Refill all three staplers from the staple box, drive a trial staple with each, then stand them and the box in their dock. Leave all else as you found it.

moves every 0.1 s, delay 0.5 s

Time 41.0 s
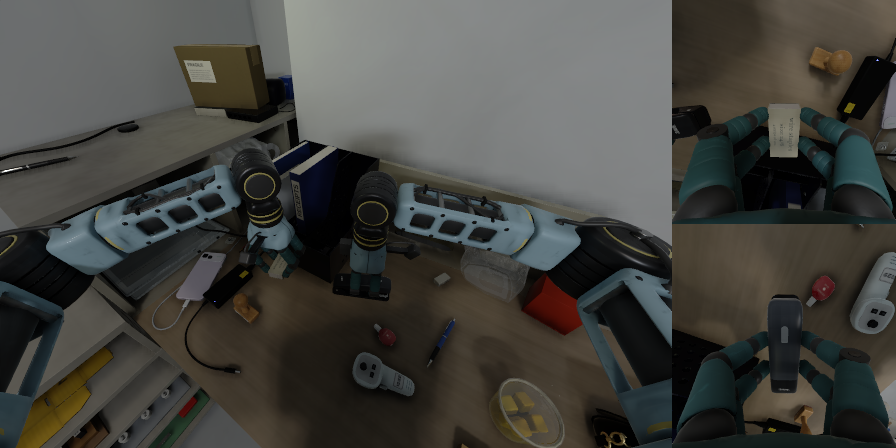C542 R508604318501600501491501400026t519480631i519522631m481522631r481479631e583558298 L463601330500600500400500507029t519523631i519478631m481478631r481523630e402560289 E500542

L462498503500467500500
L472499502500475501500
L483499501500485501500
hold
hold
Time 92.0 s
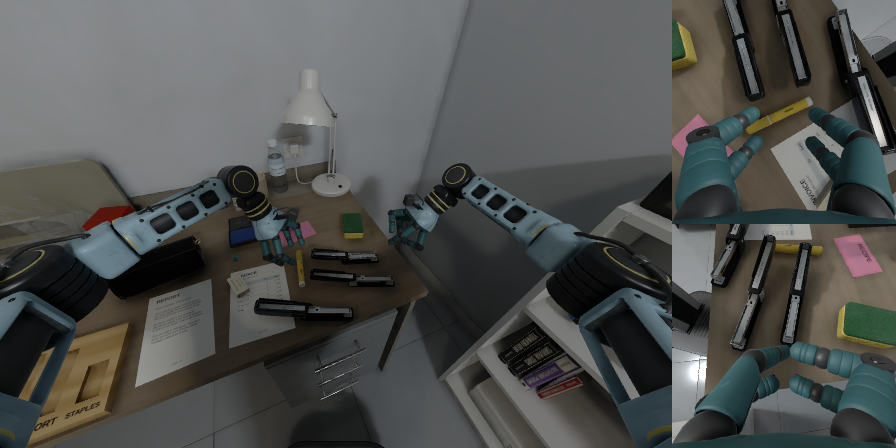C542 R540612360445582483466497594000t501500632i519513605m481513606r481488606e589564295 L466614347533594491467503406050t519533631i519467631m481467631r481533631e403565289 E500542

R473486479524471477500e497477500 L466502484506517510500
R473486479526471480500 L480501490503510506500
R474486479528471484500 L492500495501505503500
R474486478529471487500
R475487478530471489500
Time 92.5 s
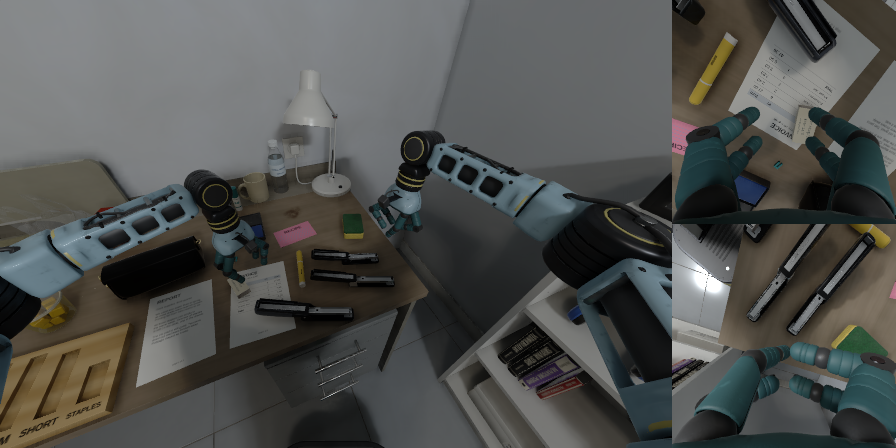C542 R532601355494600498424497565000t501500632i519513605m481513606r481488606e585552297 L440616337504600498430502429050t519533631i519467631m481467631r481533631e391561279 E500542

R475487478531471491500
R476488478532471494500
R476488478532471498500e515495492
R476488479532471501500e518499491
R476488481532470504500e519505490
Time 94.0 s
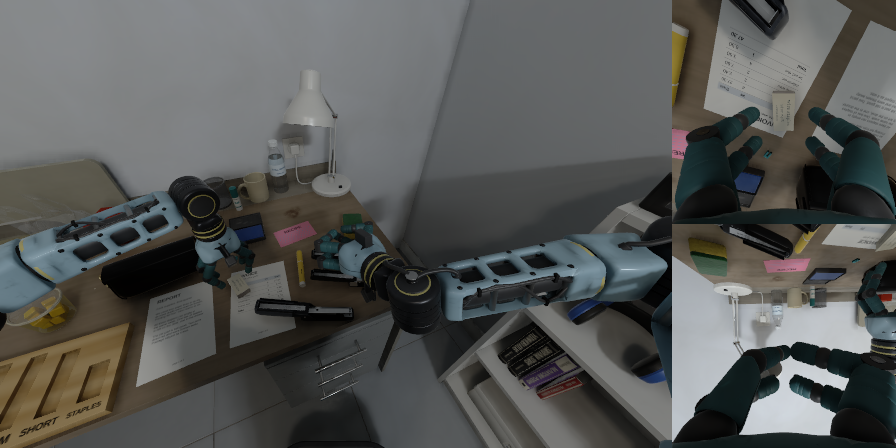C542 R498584335444519581418497443000t501500632i519513606m481513606r481488606e603554287 L436617335500600500425500434050t519533631i519467631m481467631r481533631e388561276 E500542

hold
hold
hold
hold
hold
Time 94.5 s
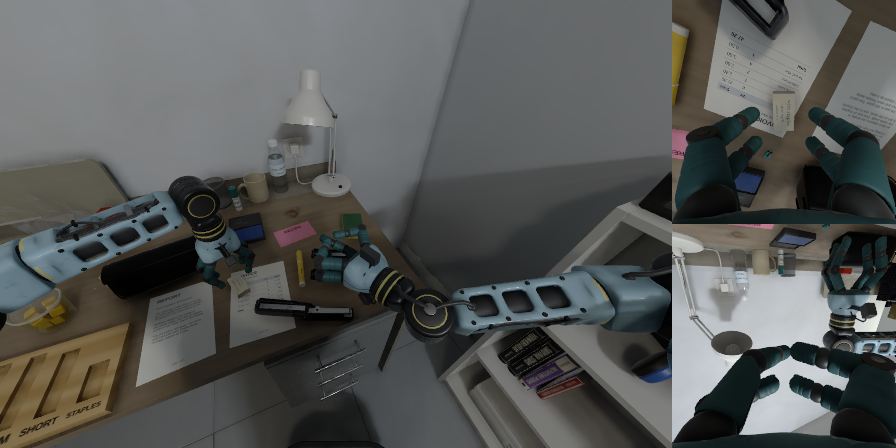C542 R496582329429500571429500429000t501500632i519513606m481513606r481488606e607560283 L436616335500600500425500434050t519533631i519467631m481467631r481533631e388561276 E500542

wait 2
L500511499
L500523499
L500531499500499500500
L500530499
L500526499
R501499499 L500521499
L500514499
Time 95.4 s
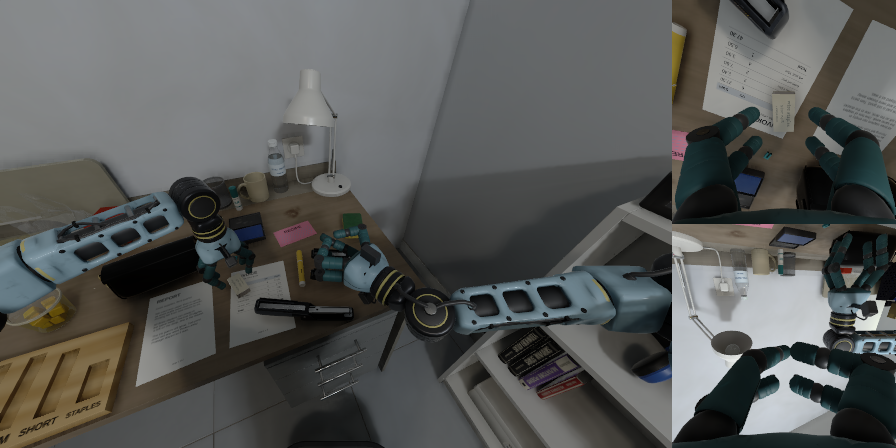C542 R496582330430500571429500430000t501500632i519513606m481513606r481488606e607560283 L436621335500600500425500434050t519533631i519467631m481467631r481533631e388562276 E500542

hold
hold
hold
hold
Lt500488500i500512500m500512500r500488500
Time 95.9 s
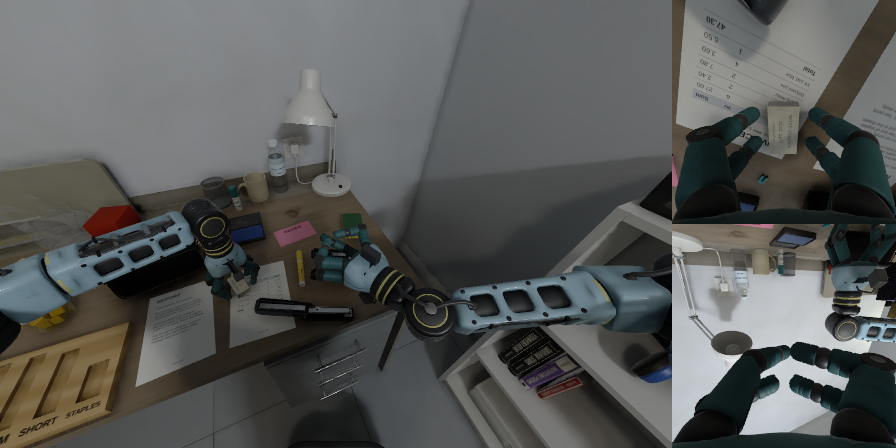C542 R496582330430500571429500430000t501500632i519513606m481513606r481488606e607560283 L436631335500600500426500433050t519533631i519467631m481467631r481533631e389566276 E500542

hold
Lt500489500i500512500m500512500r500488500
Lt500497499i500505499m500506499r500495499
Lt500495498i500509497m500509497r500492497
Lt500494498i500510497m500510497r500491497
Li500509497m500509497
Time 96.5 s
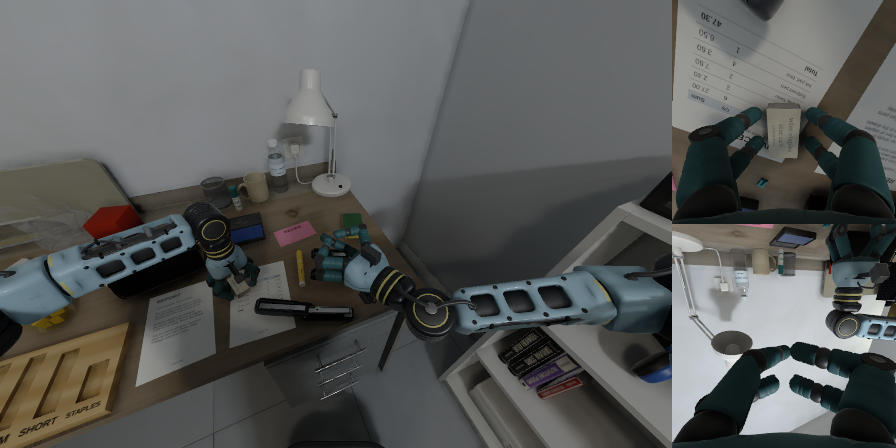C542 R496582330430500571429500430000t501500632i519513606m481513606r481488606e607560283 L436631336500600500426500433034t519524631i519475631m481475631r481526631e389566276 E500542

Lm500508497
hold
Li500508498
hold
hold
L501484499e499493500
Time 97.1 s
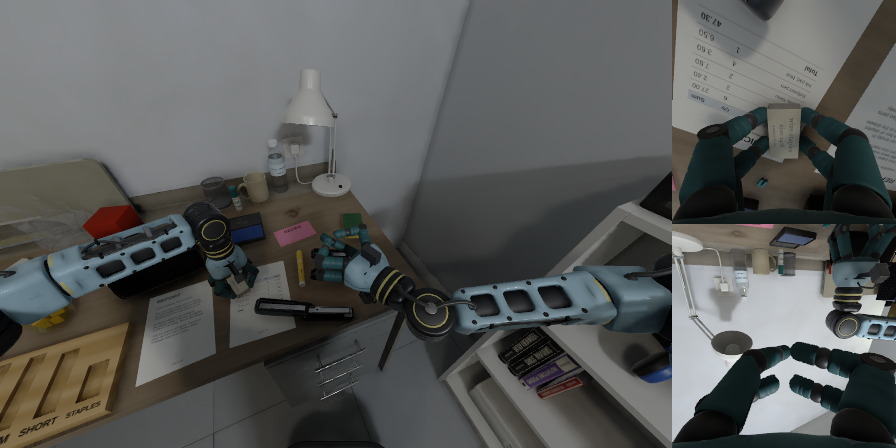C542 R496582330430500571429500430000t501500632i519513606m481513606r481488606e607560283 L436631336500600500426500433029t519522631i519478631m481478631r481523631e389566276 E500542

L501467499e497486499
L500448499
L501437498
L501430499
L502427499
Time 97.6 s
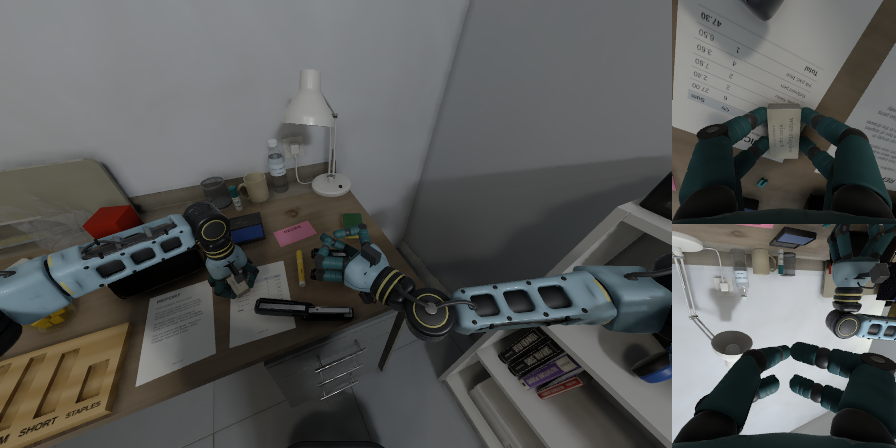C542 R496582330430500571429500430000t501500632i519513606m481513606r481488606e608560283 L436630335500600500426500433029t519522631i519477631m481478631r481523631e389566276 E500542

L505427500
L513429501e514475516
L530441505500499501500e523477524
L548456508e534474531
L562475512500498500500e542477534
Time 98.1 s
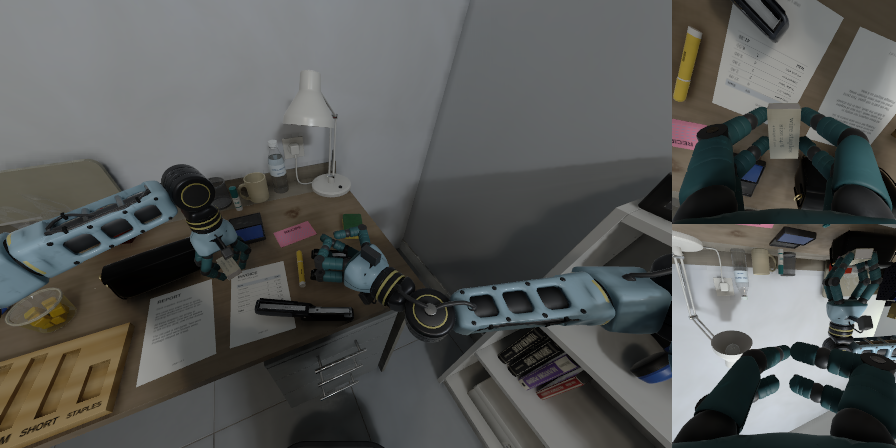C542 R496582330430500571429500430000t501500632i519513605m481513606r481488606e607560283 L436604335500600500426500433029t519522631i519477631m481478631r481523631e388558276 E500542

L569488514500498500500e549481534
L571496514500498500500
L569499513501498500500
L559500510501498499500
L545500507
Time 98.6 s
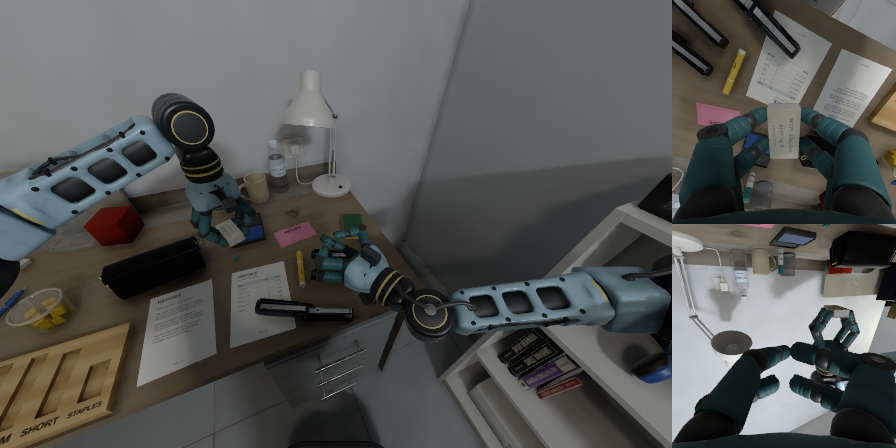C542 R496582330430500571429500430000t501500632i519513606m481513606r481488606e607560283 L453581339500600500427500432029t519522631i519477631m481478631r481523631e398547287 E500542

L526500504501499499500
L512500501
hold
L500500499
hold
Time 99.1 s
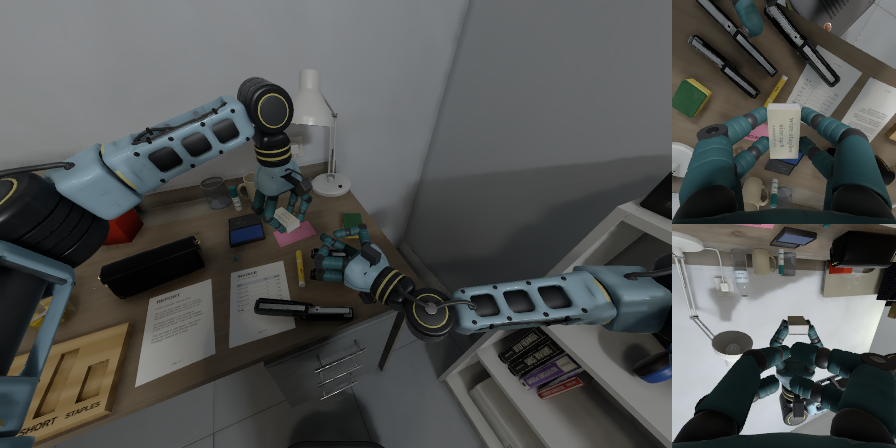C542 R496582329430500571429500430000t501500632i519513606m481513606r481488606e607560283 L477580344499600500429499430029t519522631i519477631m481478631r481523631e419543298 E500542

hold
hold
hold
hold
L498500499
hold
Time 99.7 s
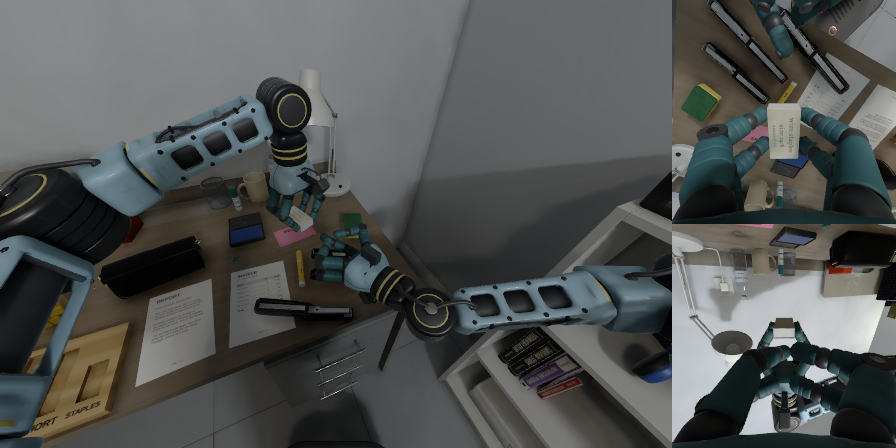C542 R496582329430500571429500430000t501500632i519513606m481513606r481488606e607560283 L480580345500600500429500430029t519522631i519477631m481478631r481523631e422543299 E500542

hold
hold
L500499499
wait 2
R492500507501500501500
R485500514
R480501518501499501500
R481501518501499501500
R485500514
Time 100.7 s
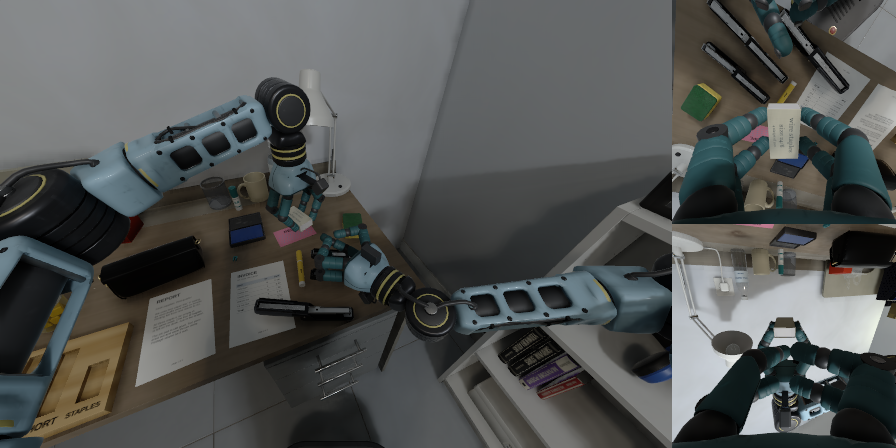C542 R496582330430500571429500430000t501500632i519513606m481513606r481488606e607560283 L480580345500600500429500430029t519522631i519477631m481478631r481523631e422543298 E500542

R489499511
R491499508
R492499506
R494499504
hold
